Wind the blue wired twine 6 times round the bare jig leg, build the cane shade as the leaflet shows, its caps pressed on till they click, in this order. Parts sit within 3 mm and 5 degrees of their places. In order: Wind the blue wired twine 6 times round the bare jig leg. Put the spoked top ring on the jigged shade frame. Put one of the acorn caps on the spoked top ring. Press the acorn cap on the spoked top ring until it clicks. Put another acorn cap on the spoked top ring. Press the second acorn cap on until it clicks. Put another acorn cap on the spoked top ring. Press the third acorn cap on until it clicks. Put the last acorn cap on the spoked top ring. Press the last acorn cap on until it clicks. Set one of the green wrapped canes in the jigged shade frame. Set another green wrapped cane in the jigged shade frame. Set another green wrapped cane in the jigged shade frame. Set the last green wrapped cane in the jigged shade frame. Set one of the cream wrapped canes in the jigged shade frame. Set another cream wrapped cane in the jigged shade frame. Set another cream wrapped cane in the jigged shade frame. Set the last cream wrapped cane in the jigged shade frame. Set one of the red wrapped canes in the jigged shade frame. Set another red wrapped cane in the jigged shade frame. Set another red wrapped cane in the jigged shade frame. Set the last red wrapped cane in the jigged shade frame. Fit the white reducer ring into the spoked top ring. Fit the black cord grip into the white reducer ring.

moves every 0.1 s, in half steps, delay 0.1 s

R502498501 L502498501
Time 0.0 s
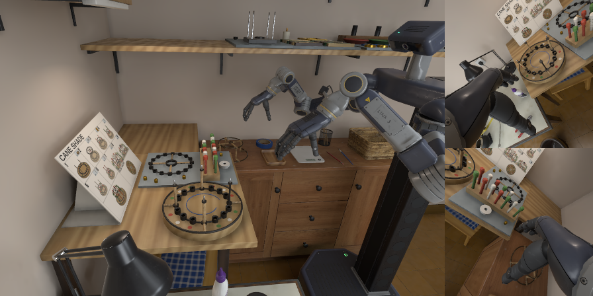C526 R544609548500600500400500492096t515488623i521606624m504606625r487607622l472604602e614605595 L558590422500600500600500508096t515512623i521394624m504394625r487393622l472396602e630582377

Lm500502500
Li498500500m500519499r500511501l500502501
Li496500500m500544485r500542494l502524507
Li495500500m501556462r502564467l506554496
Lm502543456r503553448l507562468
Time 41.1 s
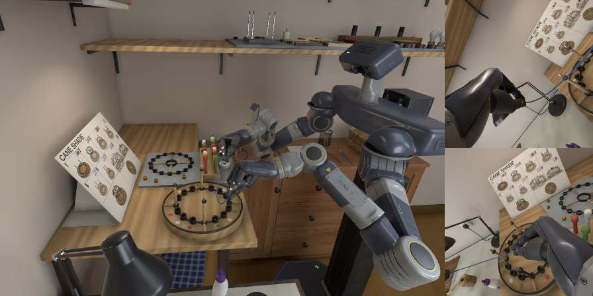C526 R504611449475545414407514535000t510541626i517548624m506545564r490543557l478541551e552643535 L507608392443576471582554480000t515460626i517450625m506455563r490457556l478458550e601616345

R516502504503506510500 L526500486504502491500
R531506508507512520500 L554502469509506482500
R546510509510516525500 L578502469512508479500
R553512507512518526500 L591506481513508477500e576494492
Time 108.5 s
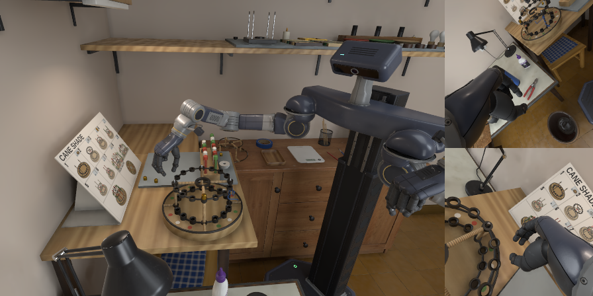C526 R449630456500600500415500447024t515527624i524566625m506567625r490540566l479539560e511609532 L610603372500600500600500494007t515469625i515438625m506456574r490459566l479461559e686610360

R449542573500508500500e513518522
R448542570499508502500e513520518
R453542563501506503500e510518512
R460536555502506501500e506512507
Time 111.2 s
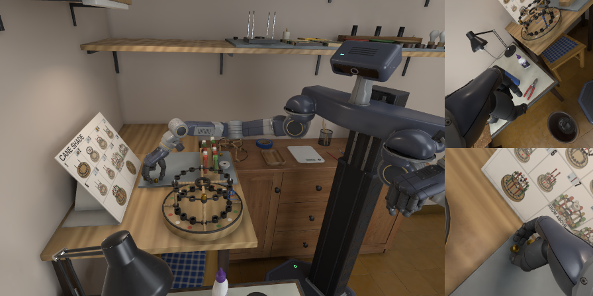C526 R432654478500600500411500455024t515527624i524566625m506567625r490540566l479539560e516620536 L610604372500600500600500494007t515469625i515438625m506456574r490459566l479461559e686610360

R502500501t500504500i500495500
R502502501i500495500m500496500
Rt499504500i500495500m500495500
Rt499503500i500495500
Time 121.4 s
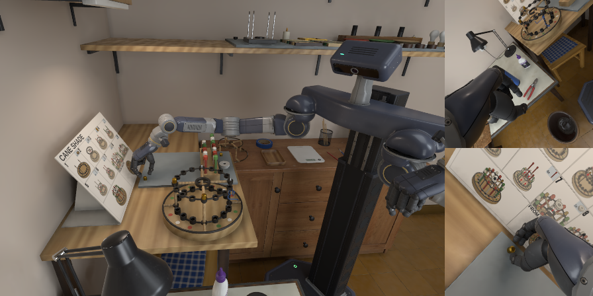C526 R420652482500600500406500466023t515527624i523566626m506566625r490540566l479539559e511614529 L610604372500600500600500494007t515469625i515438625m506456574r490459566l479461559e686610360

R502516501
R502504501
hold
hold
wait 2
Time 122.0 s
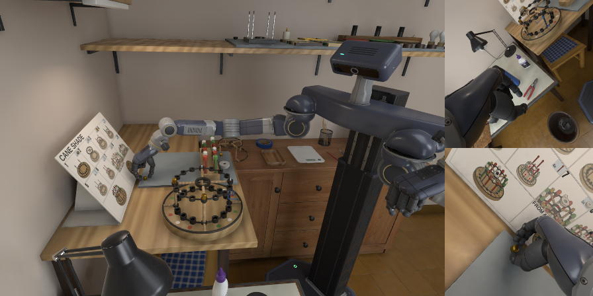C526 R420654482500600500406500466023t515527624i523566626m506566625r490540566l479539559e512615529 L610604372500600500600500494007t515469625i515438625m506456574r490459566l479461559e686610360

hold
R503498499
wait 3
Rt500504500i500494500m500495500
R502500501
R502502501t500504500i500494500
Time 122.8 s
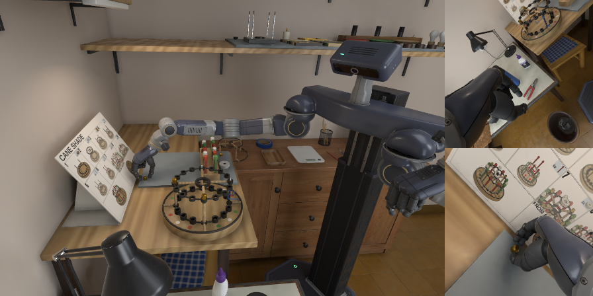C526 R420654482500600500406500466020t515529624i524563626m506564625r490540566l479539559e512615529 L610604372500600500600500494007t515469625i515438625m506456574r490459566l479461559e686610360

Rt500504500i500494500m500495500
Rt500504500i500494500m500495500
Rt500504500i500494500m500495500
Rt500501499i500498499m500499499
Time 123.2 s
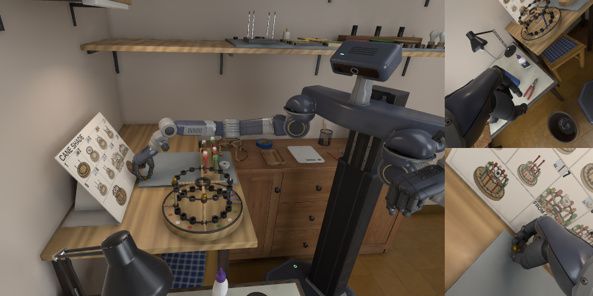C526 R420654482500600500406500466010t515532625i524557626m507558626r490540566l479539559e512615529 L610604372500600500600500494007t515469625i515438625m506456574r490459566l479461559e686610360

R503500503t501507498i499497498m500498498r500500499l500500499
Rt501512496i499495497m499496497r500500497l501500497
R502496501t502514496i499494498m499495498
R504482500r500500497
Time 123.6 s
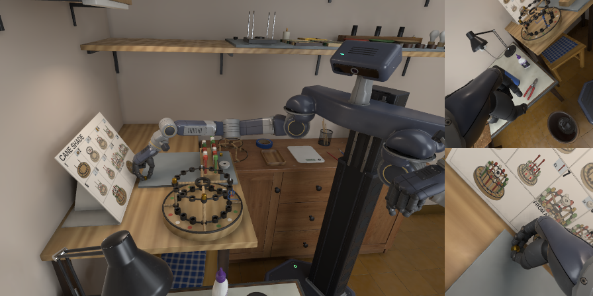C526 R420654482500600500406500466008t515534624i524556625m506558625r490540564l479539558e512615529 L610604372500600500600500494007t515469625i515438625m506456574r490459566l479461559e686610360

R510466495t501511497m500495498r500500497l501500498
R533460487i498493498l500500498
R556458476498496499500i498493497r500500497l500500498
R574456468498494499500r500500497l500500498e513494533
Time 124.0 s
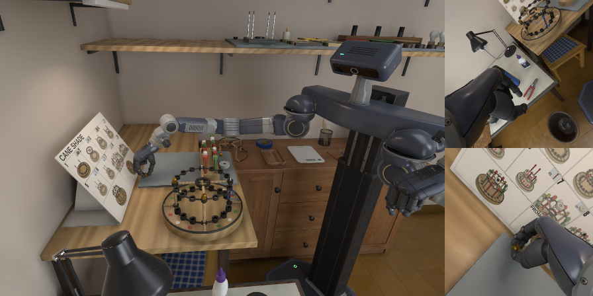C526 R425648480500600500406500466008t515534624i524556626m506558625r490540561l479539555e513614532 L610604372500600500600500494007t515469625i515438625m506456574r490459566l479461559e686610360

R582450463500494500500e512490530
R588448460500494500500r500501497l500501498e509490522
R588448458501494498500e503484514
R588448458501494498500e501482509
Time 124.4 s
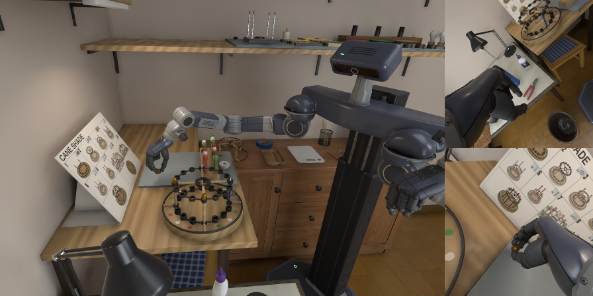C526 R442637471499600500408499462008t515534624i524556625m506558625r490541558l479540553e515612538 L610604372500600500600500494007t515469625i515438625m506456574r490459566l479461559e686610360

R588448460499494497500r499501499l500501499e499482504
R589448461499494497500e496478500
R590452459501492498500e492478493
R593460456501492498500r500502499l500501499e490478488
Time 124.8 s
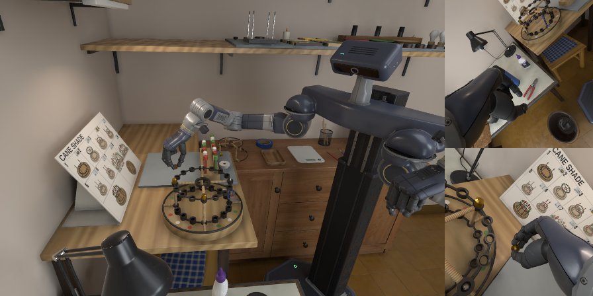C526 R461626462499600500410499457008t515534624i524556625m506558625r490542557l478541551e514608538 L610604372500600500600500494007t515469625i515438625m506456574r490459566l479461559e686610360

R596472455501494498500e489480485
R598480456500494500500e487486478
R599486454498492499500e485488471
R599490454499492497500e483482466
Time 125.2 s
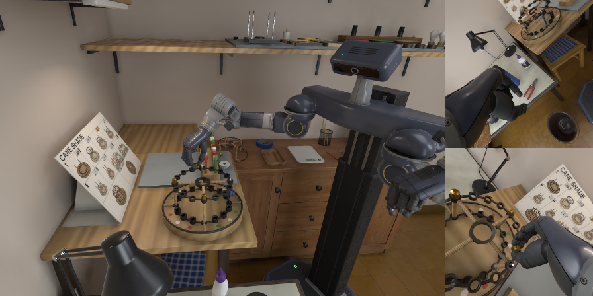C526 R482620452499600500412499453008t515534624i524556625m506558625r490543556l478542551e512604534 L610604372500600500600500494007t515469625i515438625m506456574r490459566l479461559e686610360

R598490456501492498500
R593490458501494498500
R580492464501494498500e484466458
R556500476e491466478
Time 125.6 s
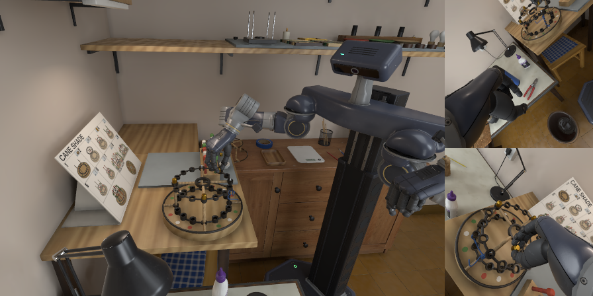C526 R503619442500600500414500448008t515534624i524556625m506558625r490543556l478542551e508598525 L610604372500600500600500494007t515469625i515438625m506456574r490459566l479461559e686610360

R530508490500498500500e498478495
R511508498e500492500
R504502501e499500502
Re499500502
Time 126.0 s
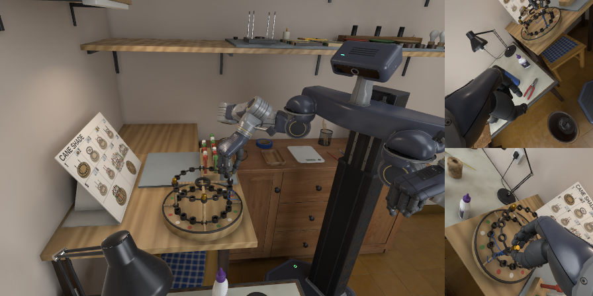C526 R509620439500600500415500447008t515534624i524556625m506558625r490543556l478542551e508595524 L610604372500600500600500494007t515469625i515438625m506456574r490459566l479461559e686610360

hold
hold
hold
hold
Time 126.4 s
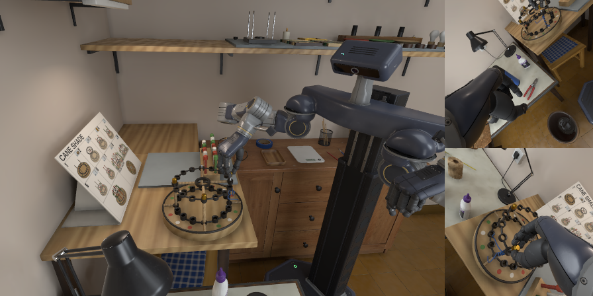C526 R509620439500600500415500447008t515534624i524556625m506558625r490543556l478542551e508595524 L610604372500600500600500494007t515469625i515438625m506456574r490459566l479461559e686610360

R501504503
R501508503
R503512503t502511496
R503512503
R501514503
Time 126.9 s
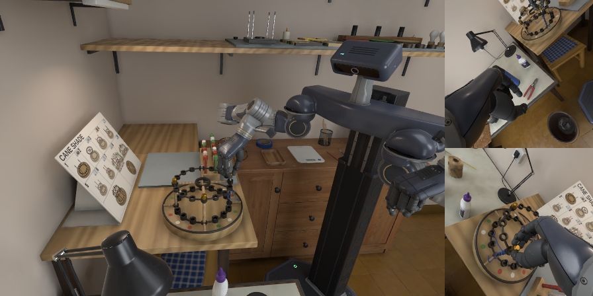C526 R509622440500600500415500447008t515534624i524556625m506558625r490543556l478542551e508597524 L610604372500600500600500494007t515469625i515438625m506456574r490459566l479461559e686610360

R502514501
hold
hold
hold
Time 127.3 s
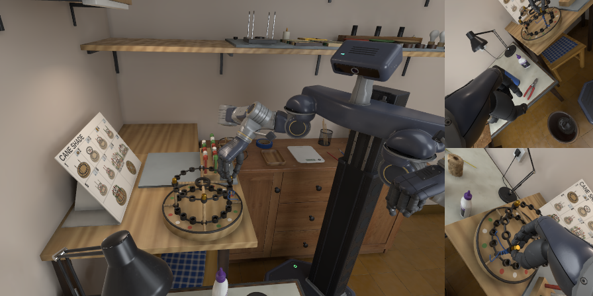C526 R509624439500600500415500447008t515534624i524556625m506558625r490543556l478542551e508598524 L610604372500600500600500494007t515469625i515438625m506456574r490459566l479461559e686610360

R499500502
Rt501509498i499495499m500496499
R501500503t500503499i500498499m500499499
Rt500499500i500501500m500501500
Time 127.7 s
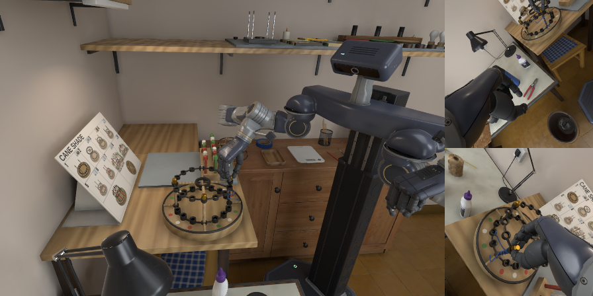C526 R509624439500600500415500447008t515534624i524556625m506558625r490543556l478542551e508598524 L610604372500600500600500494007t515469625i515438625m506456574r490459566l479461559e686610360

Rt500498500i500502500m500502500
Rt500497500i500504500m500504500
Rt500496500i500504500m500505500
Rt500495500i500508500m500506500r500498504l501498504
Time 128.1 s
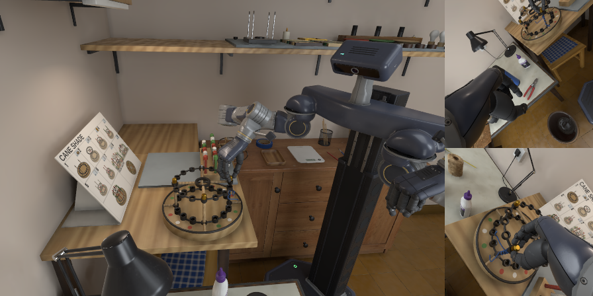C526 R509624439500600500415500447014t515531624i524559625m506561625r490543556l478542551e508598525 L610604372500600500600500494007t515469625i515438625m506456574r490459566l479461559e686610360

Rt500497500r500499503l500499503
Rr500498507l501498506
Rm500501501r500500504
R501496503r500500504l500499502
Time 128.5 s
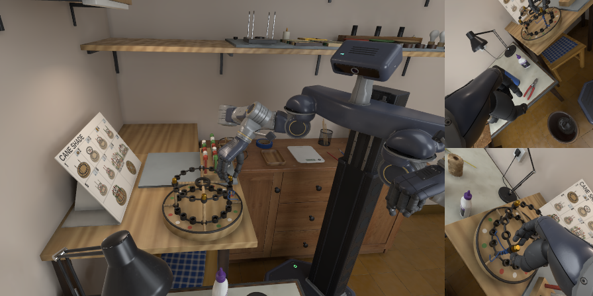C526 R509624439500600500415500447023t515528624i524566625m506566625r490541561l478540555e508598525 L610604372500600500600500494007t515469625i515438625m506456574r490459566l479461559e686610360

R501482503r500500502l500500502
R500468500i499500500r500500502
R491472495
R482484491r500500502l500500502
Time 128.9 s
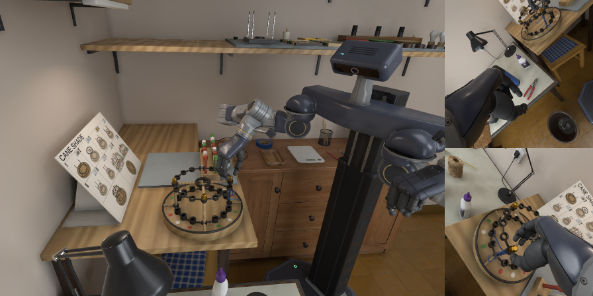C526 R509620439500600500415500447024t515527624i524566625m506566626r490541564l478540558e507595523 L610604372500600500600500494007t515469625i515438625m506456574r490459566l479461559e686610360

R482498491r500499501
R485506494r500499501l501500501e500500500
R493512497e500504506
R498512499
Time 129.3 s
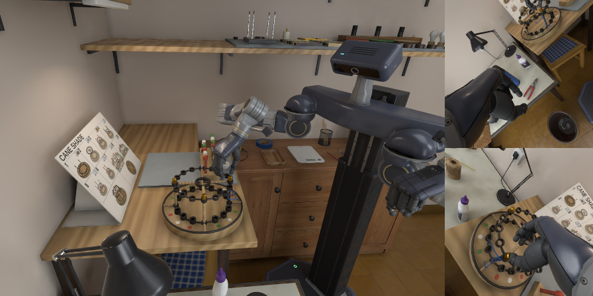C526 R505620437500600500415500447024t515527624i523566625m506566626r490541566l479540559e507595523 L610604372500600500600500494007t515469625i515438625m506456574r490459566l479461559e686610360

R501514503
R501518503t500500501
hold
hold
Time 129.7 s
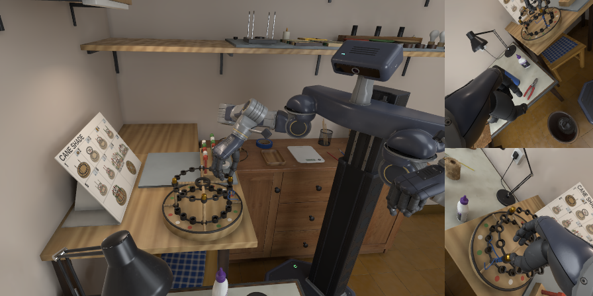C526 R505621437500600500415500447023t515528624i523566625m506566626r490540566l479540559e507596523 L611603372500600500600500494007t515469625i515438625m506456574r490459566l479461559e686610360

hold
hold
R499508504t501499501
R500500504
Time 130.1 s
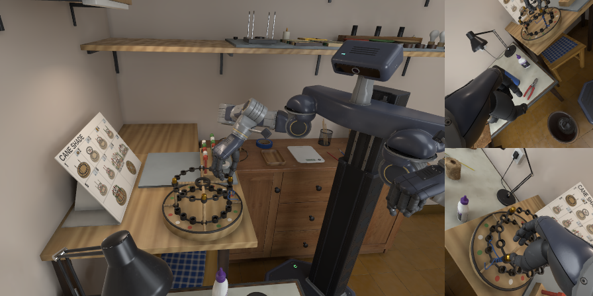C526 R505621437500600500415500447023t515528624i523566625m506566626r490540566l479540559e507596523 L611604372500600500600500494007t515469625i515438625m506456574r490459566l479461559e686610360

R501484503
R502470505
R502474518499506502500
R501490532498514499500e507488520
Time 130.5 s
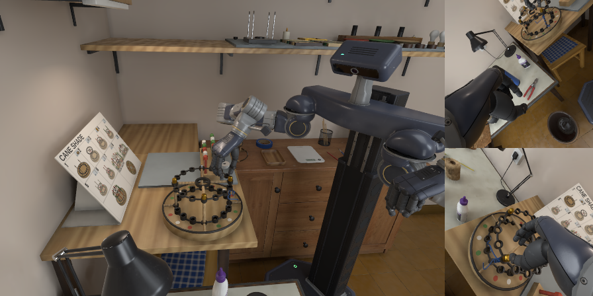C526 R504617437500600500415500448024t515527625i523566625m506566626r490540566l479540559e507594523 L610604372500600500600500494007t515469625i515438625m506456574r490459566l479461559e686610360

R501500549498524499500t500500499e516468542
R499506566500532500500e524454554
R498508574500536500500e526468555
R498506574500536500500e523488547
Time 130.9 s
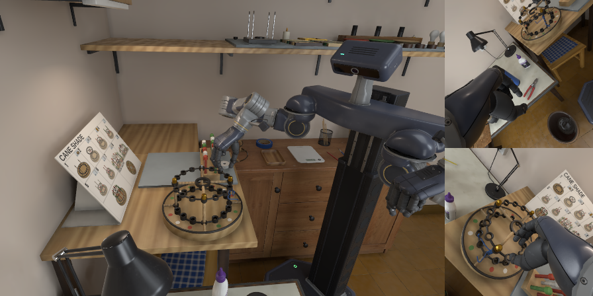C526 R504617449500600500406500466024t516527624i523566625m506566626r490540566l479540559e512587534 L610604372500600500600500494007t515469625i515438625m506456574r490459566l479461559e686610360

R498506574500536500500e522498543
R498506574500536500500e524500543
R498506574500534500500e531492544
R498506572503534499500e531486544
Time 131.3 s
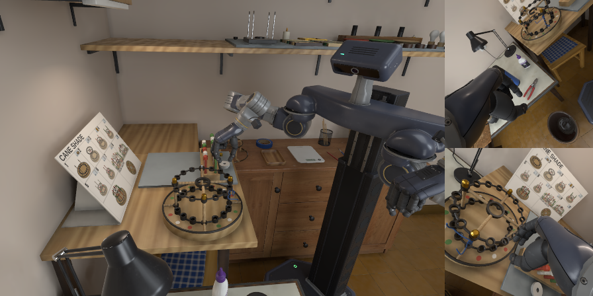C526 R504619465500600499400500493024t515527624i523566625m506566626r490540566l479540559e518586544 L610604372500600500600500494007t515469625i515438625m506456574r490459566l479461559e686610360

R498506574503536499500e531492542
R498506574500536500500e539488543
R498506572500536500500e541486543
R498506572500536500500e546482543
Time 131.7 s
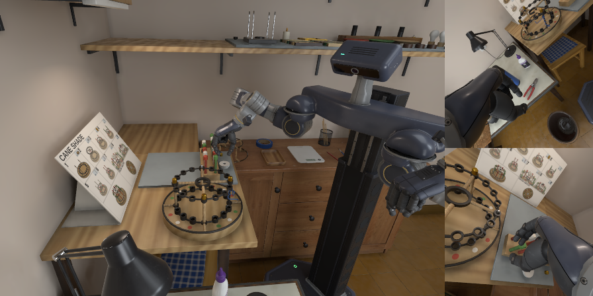C526 R503620481500600499402500520024t515527624i523566625m506566626r490540566l479540559e527584554 L610604372500600500600500494007t515469625i515438625m506456574r490459566l479461559e686610360

R498506574502536501500e546488543
R500506575502536501500e544494536
R498508572501536498500e548490537
R498508572501536498500e549492535
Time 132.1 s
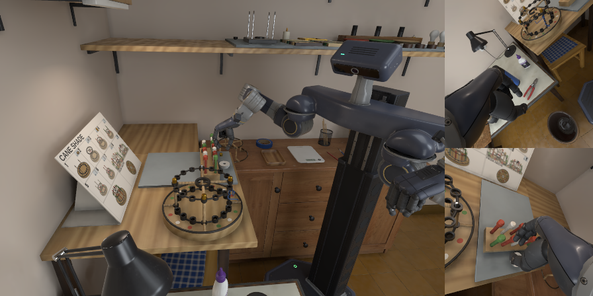C526 R502622498500600500411500547024t515527624i523566625m506566626r490540566l479540559e537582563 L610604372500600500600500494007t515469625i515438625m506456574r490459566l479461559e686610360

R498506574500536500500e546502530
R498506574502536501500e543502527
R500508573502536501500e548490525
R500508573500534500500e549496523
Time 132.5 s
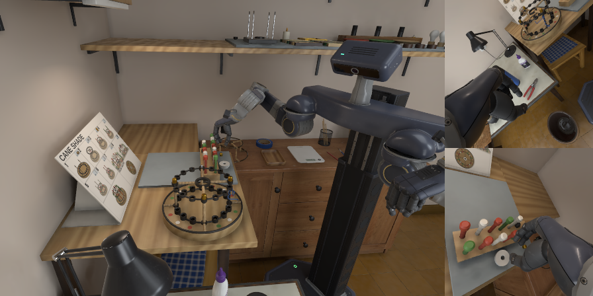C526 R502624514500600500428500569024t515527624i523566625m506566626r490540566l479540559e548581569 L610603372500600500600500494007t515469625i515438625m506456574r490459566l479461559e686610360

R498512572500534500500e544504521
R497518570502534501500e538504519
R498530563502532501500e532500512
R499544555500528500500e529494509
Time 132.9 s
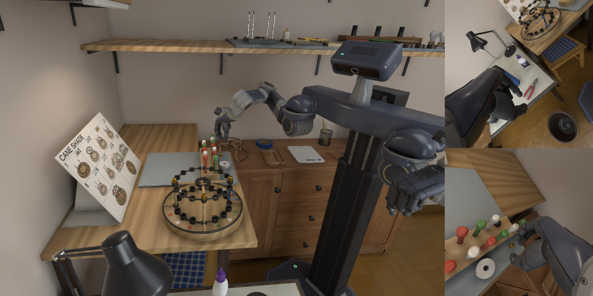C526 R501627529500600500448500585024t515527624i523566625m506566626r490540566l479540559e557582573 L610604372500600500600500494007t515469625i515438625m506456574r490459566l479461559e686610360

R500562551500526500500e525494507
R501574549500524500500e516492502
R501566537502518501500e506492500
R500548522501510503500e502498501
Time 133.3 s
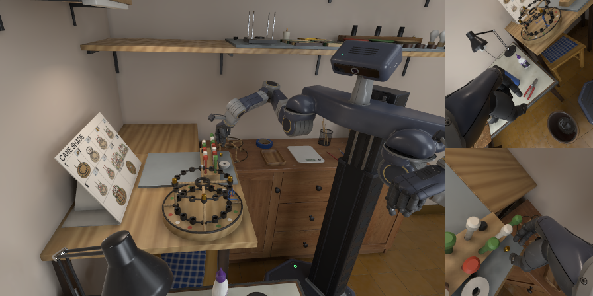C526 R501642540501600500466501594024t515527624i523566625m506566626r490540566l479540559e561580573 L610604372500600500600500494007t515469625i515438625m506456574r490459566l479461559e686610360

R501526509
hold
R503498499500500500500
hold
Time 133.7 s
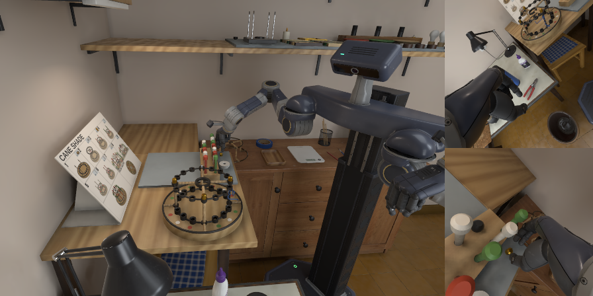C526 R501647542500600500468500595024t515527624i523566625m506566626r490540566l479540559e561581574 L610603372500600500600500494007t515469625i515438625m506456574r490459566l479461559e686610360

R500502500
R502514501
R503528499
R503532499
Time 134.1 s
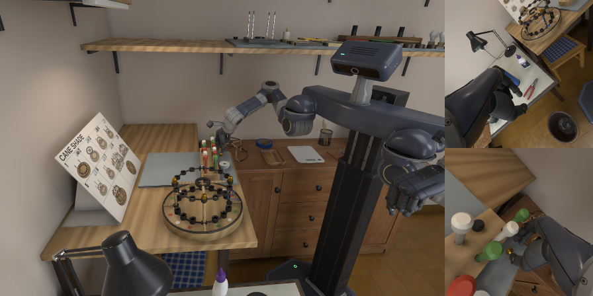C526 R501649542500600500468500595024t515527624i523566625m506566626r490540566l479540559e560583574 L610604372500600500600500494007t515469625i515438625m506456574r490459566l479461559e686610360

R502528501
R502514501
hold
hold
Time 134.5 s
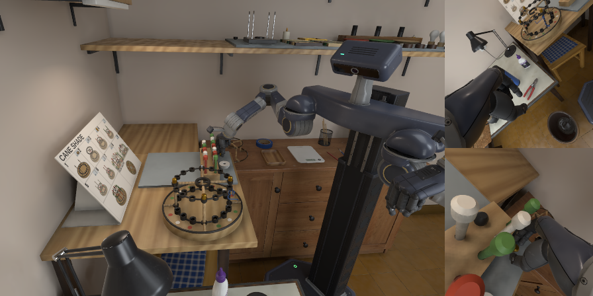C526 R501654542500600500468500595024t515527624i523566625m506566626r490540566l479540559e559585574 L610603372500600500600500494007t515469625i515438625m506456574r490459566l479461559e686610360

R502500501t500503500i500496500m500495500
R502502501t500504500i500495500m500494500
R502502501i500495500
R502502501t499504501i500495500m500494500
Rt499503500i500495500m500494500
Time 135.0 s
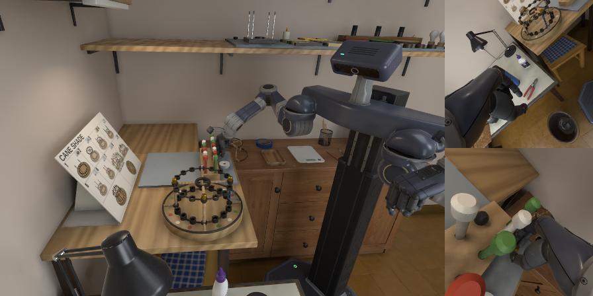C526 R501654542500600500468500595015t516531624i523562625m506560626r490540566l479540559e559586574 L610604372500600500600500494007t515469625i515438625m506456574r490459566l479461559e686610360

Rt500504500i500495500m500494500
Rt500504500i500494500m500499500
Rt500502500i500499500m500498499
Rt501507498i500497499m500496498
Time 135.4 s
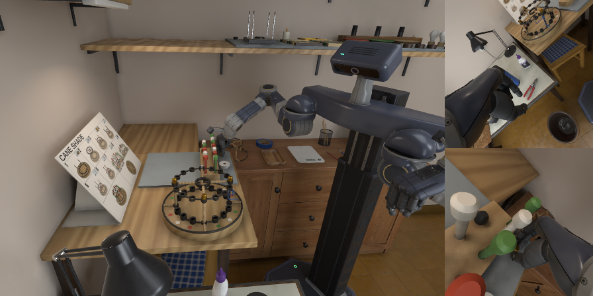C526 R501654542500600500468500595010t515532625i524557626m506557626r490540566l479540559e559586574 L610604372500600500600500494007t515469625i515438625m506456574r490459566l479461559e686610360

R500496500t501512496i499496498m500493497r500500497l500500497
R501476498t501511496m500494497e500480496
R500450496500496500500t501511497i499494498m499493497r500500497
R499426487500492500500r500500497l501500498e508474497
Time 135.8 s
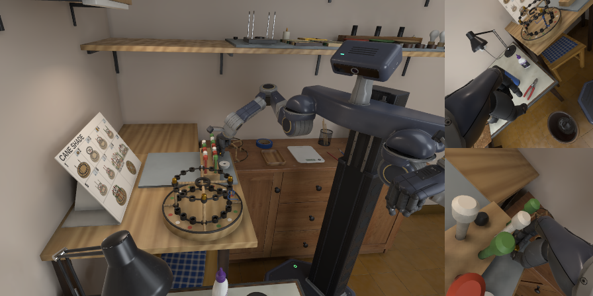C526 R501651541500600500468500595008t515534624i524557626m507556626r490540563l479540557e560582574 L610603372500600500600500494007t515469625i515438625m506456574r490459566l479461559e686610360

R498412478500488500500l501501498e503494499
R497408473500486500500t501512497r500500497l501501498e496504500
R495414473500484500500t501513496i498493498r500500497l500500498e486504497
R492436469500482500500t501514495i498493497m500494497l500500498e479504494
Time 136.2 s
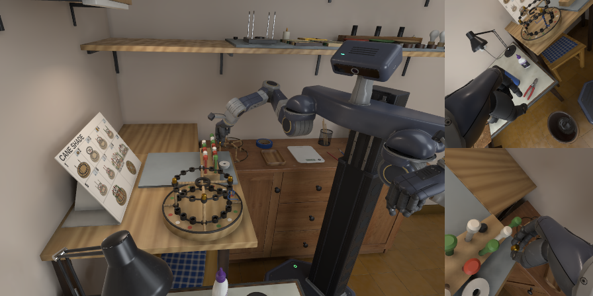C526 R500632536500600500459500591007t515534625i524557626m506555625r490540560l479540555e559581573 L610603372500600500600500494007t515469625i515438625m506456574r490459566l479461559e686610360

R492460465501480498500r500501497l500500498e473502492
R491476456500476500500i498492497l500501498e472496489
R488484446498470499500e471492487
R487490439498466499500e464504487
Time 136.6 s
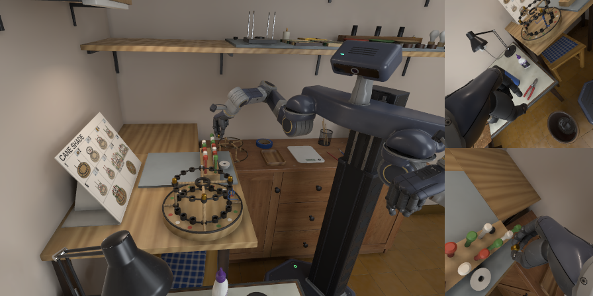C526 R498623527500600500444500583007t515534624i524557625m506555625r490541557l479541552e553580571 L610603372500600500600500494007t515469625i515438625m506456574r490459566l479461559e686610360

R487492437500464500500r499501499l500501499e457516484
R488494436500464500500e460508483
R488496436500466500500
R487494437499466502500
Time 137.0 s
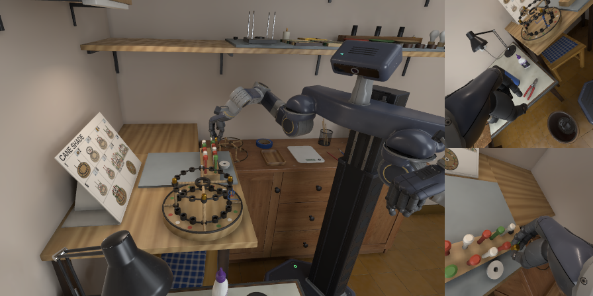C526 R494622513501600500424500564007t515534624i524557626m506555625r490542556l478542551e543582567 L610604372500600500600500494007t515469625i515438625m506456574r490459566l479461559e686610360

R485494437497464501500
R487494437498464499500
R487494437500464500500
R487494437499466502500e469498475
